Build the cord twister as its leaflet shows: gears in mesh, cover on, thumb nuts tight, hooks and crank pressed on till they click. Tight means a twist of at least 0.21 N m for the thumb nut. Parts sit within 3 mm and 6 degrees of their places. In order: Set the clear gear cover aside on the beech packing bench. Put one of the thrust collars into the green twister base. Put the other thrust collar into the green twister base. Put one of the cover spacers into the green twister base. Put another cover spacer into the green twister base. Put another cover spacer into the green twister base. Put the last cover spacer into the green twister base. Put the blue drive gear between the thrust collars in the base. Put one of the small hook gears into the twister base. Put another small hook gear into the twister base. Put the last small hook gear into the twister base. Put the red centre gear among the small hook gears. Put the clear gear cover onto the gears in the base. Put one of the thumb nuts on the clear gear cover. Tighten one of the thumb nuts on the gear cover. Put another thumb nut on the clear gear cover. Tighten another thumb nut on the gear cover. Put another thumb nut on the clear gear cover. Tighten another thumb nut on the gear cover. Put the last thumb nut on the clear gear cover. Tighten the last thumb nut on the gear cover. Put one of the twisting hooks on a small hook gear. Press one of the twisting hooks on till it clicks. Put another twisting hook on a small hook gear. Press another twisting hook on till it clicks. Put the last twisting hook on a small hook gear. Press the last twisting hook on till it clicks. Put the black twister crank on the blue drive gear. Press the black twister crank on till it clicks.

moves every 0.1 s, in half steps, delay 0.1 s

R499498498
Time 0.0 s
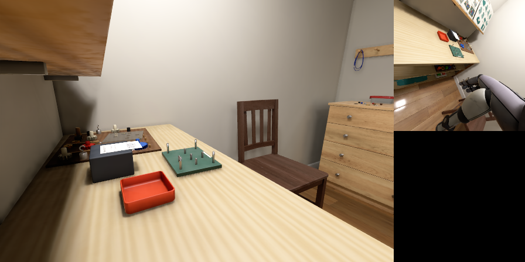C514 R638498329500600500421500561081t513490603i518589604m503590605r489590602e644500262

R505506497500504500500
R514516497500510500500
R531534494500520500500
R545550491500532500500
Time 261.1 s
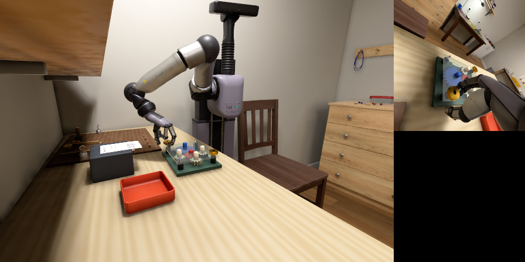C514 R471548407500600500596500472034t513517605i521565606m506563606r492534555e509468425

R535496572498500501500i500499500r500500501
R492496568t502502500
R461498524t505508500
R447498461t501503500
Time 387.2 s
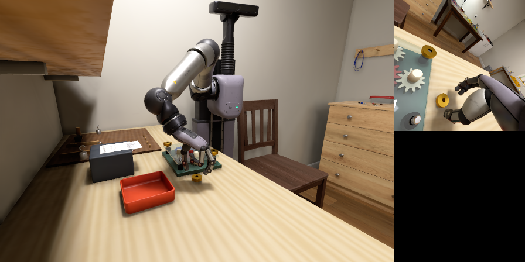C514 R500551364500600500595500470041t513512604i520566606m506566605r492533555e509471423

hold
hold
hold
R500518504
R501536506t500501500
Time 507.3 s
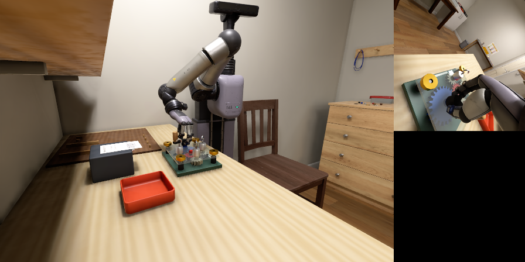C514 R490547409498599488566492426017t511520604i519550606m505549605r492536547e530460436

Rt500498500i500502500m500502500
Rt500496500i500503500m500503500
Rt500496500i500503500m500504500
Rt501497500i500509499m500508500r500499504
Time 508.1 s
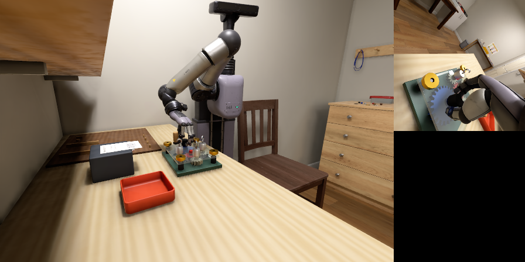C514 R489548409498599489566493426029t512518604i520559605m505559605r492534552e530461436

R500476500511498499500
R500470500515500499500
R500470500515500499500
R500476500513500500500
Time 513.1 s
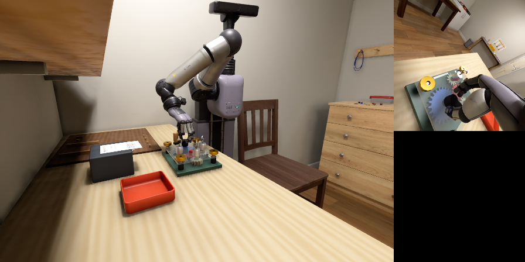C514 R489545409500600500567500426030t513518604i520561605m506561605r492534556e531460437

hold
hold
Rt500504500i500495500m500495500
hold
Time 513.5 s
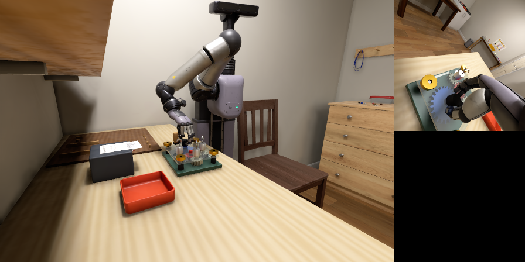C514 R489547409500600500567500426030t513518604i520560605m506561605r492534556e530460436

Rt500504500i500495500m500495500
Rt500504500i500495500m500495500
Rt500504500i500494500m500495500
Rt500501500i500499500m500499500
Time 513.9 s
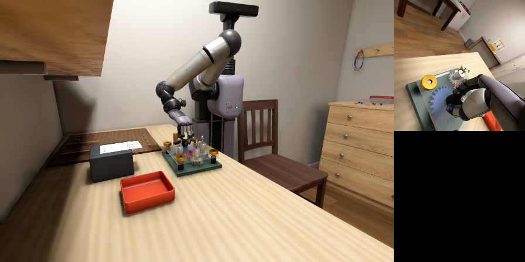C514 R489547409500600500567500426020t513522605i520555606m506555606r492534556e530460436

Rt500505499i499498499m500498499r500500499
Rt500510497i499496498m499496497r500500497
Rt501511497i499494498m499494497
Rr500500497
R503496501t501511497i499493498m500494498
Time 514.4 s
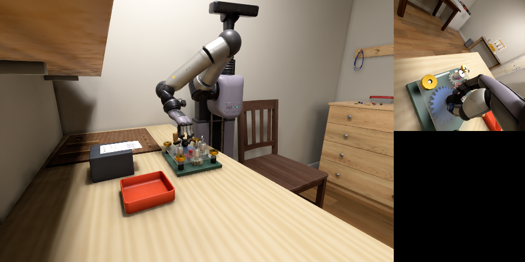C514 R489547409500600500567500426018t513524604i520554605m505554605r492534553e530460436

R503492501r500500498
R503486501r500500498
R501484502
R501486502r500500498
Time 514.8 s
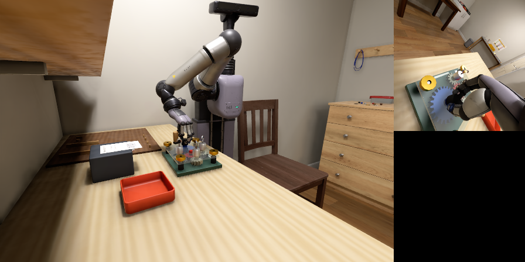C514 R489545409500600500567500426017t513524604i520553605m505554605r492534550e531460436

hold
hold
Rr500501499
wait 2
R501498502t501517495i499491497m500492497r500501499
R501502502t501520493i498489497m500490496
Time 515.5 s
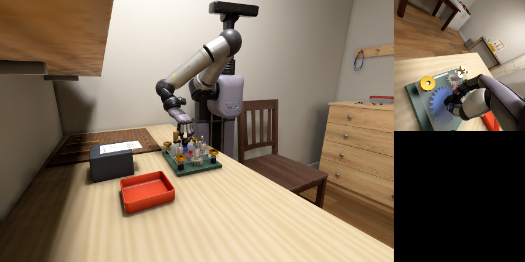C514 R489545409500600500567500426018t513523604i520554605m505554605r492535548e531460437

R501506502t501521493m500490496r500501499
R501508502t501516495i498492497m500492497
Rt500505499i500497499m500497499
Rt500499500i501501500m500501500r500499501
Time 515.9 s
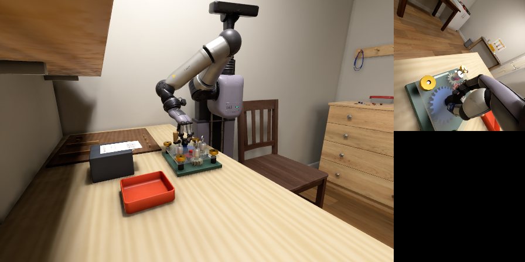C514 R489546409500600500567500426017t513524604i520553605m506553605r492536547e530460436

Rt500498500i500502500m500502500
Rt500497500i500504500m500503500
Rt500496500i500504500m500504500
Ri500505500m500505500r500499503
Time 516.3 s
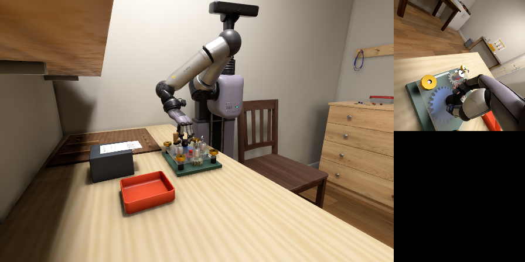C514 R489546409500600500567500426022t513521605i520556605m506556605r492535548e530460436

Rr500499505
Rr500499505
Rr500500504
R503496501
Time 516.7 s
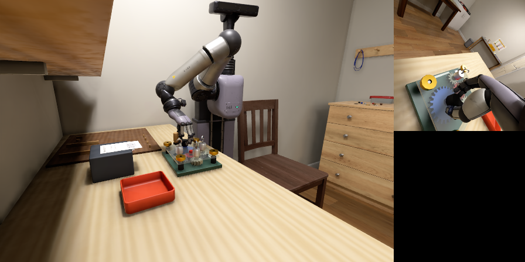C514 R489546409500600500567500426030t513518605i520560605m506561605r492534552e530460436

R503482501r500500502
R501464502
R501442502
R501432502e511466542
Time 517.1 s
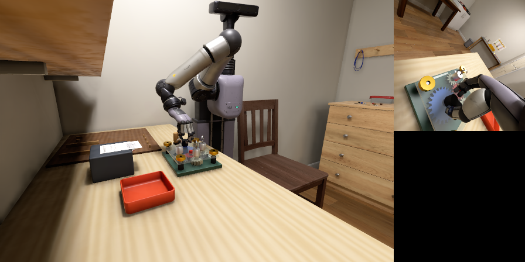C514 R489544409500600500567500426030t513518605i520561605m506561605r492534555e531459437

R501446502e493454545
Re472448545
R501488502e455446543
R503494501t500499500i499501500m500501500e448448542
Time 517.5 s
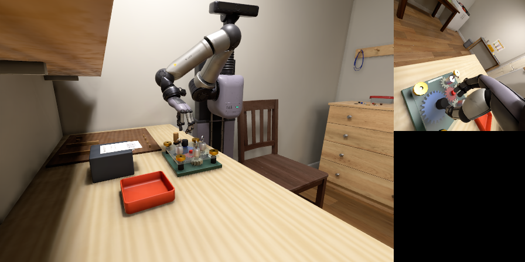C514 R489535409500600500567500426030t513518605i520561605m506561605r492534555e530453444

R506472499t500490500i499510500m500510500e469454548
R510438497t500485500i500515500m500515500e500466555
R524416489e532480558
R540412481e542488561
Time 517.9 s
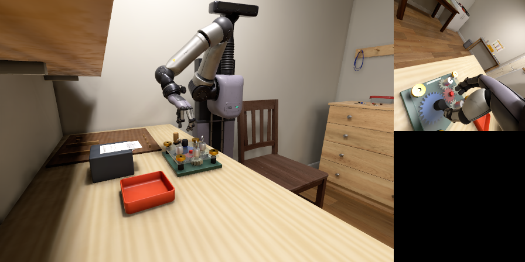C514 R490532409500600500567500426047t513510605i520570606m506570606r492534556e525445452

R545428478e529488557
R539446483e510484552
R526466488e496482539
R513484495e487484526
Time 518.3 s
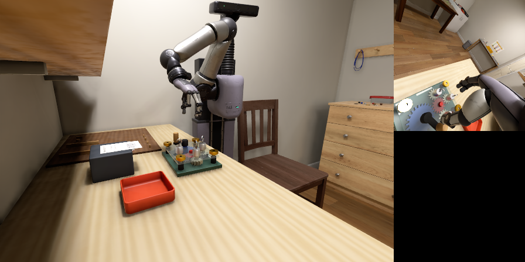C514 R496519406500600500567500426060t513503605i520576605m506576605r492534556e530443461

Re486490512
hold
hold
hold
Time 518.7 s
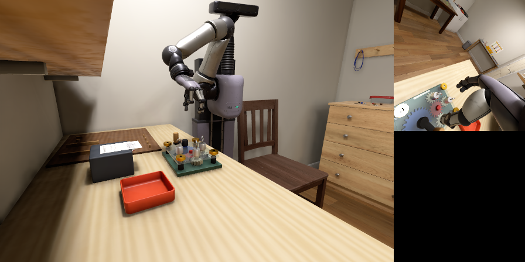C514 R497518405500600500567500426060t513503605i520576605m506576605r492534556e529441464

hold
hold
hold
hold
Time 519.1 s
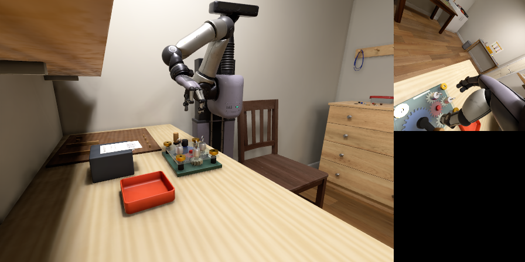C514 R497518405500600500567500426060t513503605i520576605m506576605r492534556e528441464

hold
hold
hold
hold
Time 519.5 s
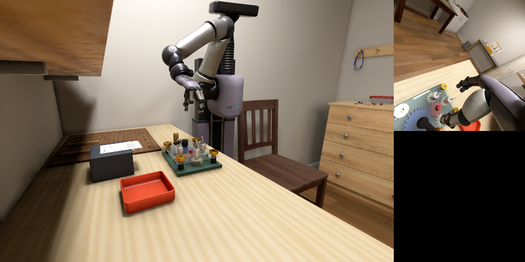C514 R497517405500600500567500426060t513503605i520576605m506576605r492534556e528441464

done
